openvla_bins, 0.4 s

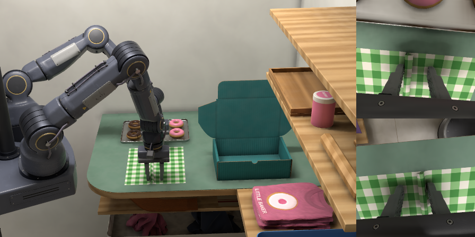R -85 214 1820, 2 90 44, -100 3 -1, 38. L -90 122 2009, 2 90 44, 100 -3 2, 38. Base. Camera 1000, -2 -90 -44

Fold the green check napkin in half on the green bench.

128 128 128 128 128 128 79 129 128 128 128 128 128 78 128 128 128
